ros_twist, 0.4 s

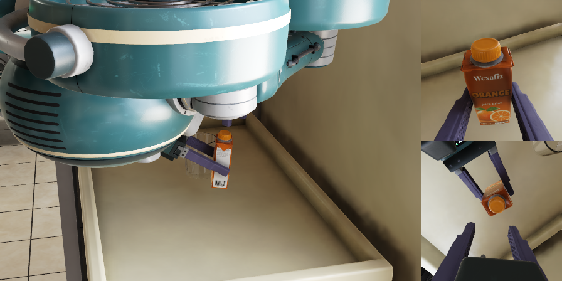R 362 -25 1219, -1 0 -100, 100 -4 -1, 46. L 371 7 1102, 48 -72 -49, -85 -52 -7, 47. Camera -660 -596 1631, 79 49 -37, 52 -85 0

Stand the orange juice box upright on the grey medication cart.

right_twist: {linear: {x: 0.015, y: 0.058, z: -0.004}, angular: {x: -0.01, y: 0.00, z: 0.00}}
right_gripper: {position: 0.046}
left_twist: {linear: {x: -0.001, y: -0.003, z: 0.001}, angular: {x: -0.19, y: 0.04, z: 0.15}}
left_gripper: {position: 0.041}
